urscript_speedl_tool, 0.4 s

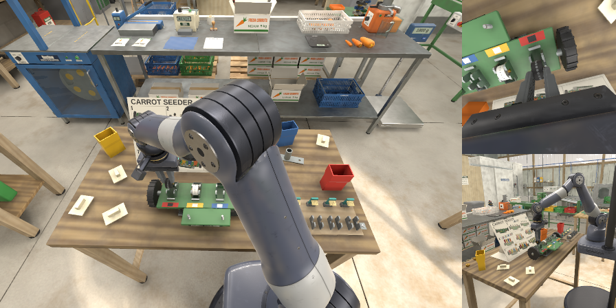R -208 572 380, 1 100 -1, -100 1 3, 19. Base. Camera 715, 0 76 65, 100 0 0

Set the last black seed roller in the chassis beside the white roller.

speedl(in_tool([0.001, 0.000, 0.035, 0.00, 0.00, -0.02]), a=5)
rq_move(255)
set_base([0.000, 0.000, 0.000])
